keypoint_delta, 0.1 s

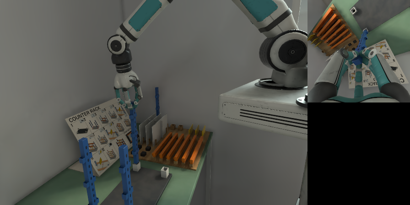R -105 223 792, 9 98 16, -92 2 38, 12, tips 0 -14 146, 14 -5 147, 8 12 145, -8 11 145, -16 -5 147. Base. Camera 1368, -1 26 96, 100 5 0

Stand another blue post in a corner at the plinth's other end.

R500505500489500505511500496t500521486i472508480m500479488r501478488l529508481
